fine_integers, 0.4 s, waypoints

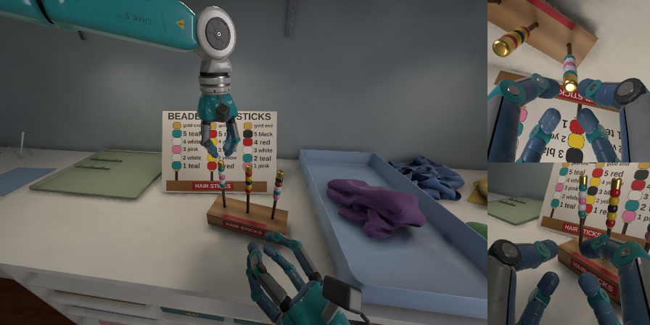R 322 -29 145, 85 52 0, 37 -61 -70, 29, tips 0 -21 123, 22 0 124, 0 21 123, -22 0 124. L 517 56 232, 1 0 -100, -86 51 -1, 26, tips 0 20 123, 19 0 122, 0 -19 123, -19 0 123. Base. Head 0 30. Camera 167 1 399, 87 0 -50, 0 -100 0
32175,-2919,14510,-17523,2013,-13839,2923,0,-2128,12289,2181,0,12351,0,2135,12282,-2159,0,12351,51680,5617,23198,-15570,27250,-86,2555,0,1954,12280,1933,0,12247,0,-1941,12290,-1941,0,12290,0,0,0,3,5236

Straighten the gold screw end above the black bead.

32172,-2974,14505,-17519,2018,-13839,2955,0,-2103,12247,2170,0,12354,0,2166,12293,-2148,0,12355,46058,-3264,34142,-12467,28811,1,2572,0,1963,12279,1945,0,12243,0,-1909,12290,-1953,0,12287,7,-1,0,8,5235
